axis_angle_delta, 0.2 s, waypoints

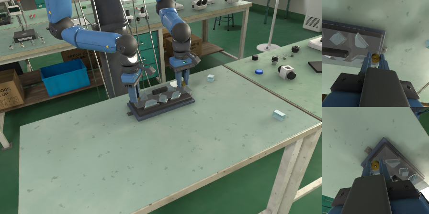R 275 -129 74, 0 0 -100, -63 78 0, 24. L 319 91 74, 0 0 -100, 22 98 0, 24. Base. Camera 1024 -517 596, -68 46 -57, 60 79 -7

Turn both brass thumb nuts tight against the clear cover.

right position: 0.0 0.0 0.0; rotation: 0.00 0.01 -1.00 2.3; gripper: 1.4
left position: 0.0 0.0 0.0; rotation: 0.00 0.00 -1.00 1.9; gripper: 1.3
base: 0.0 0.0 0.0
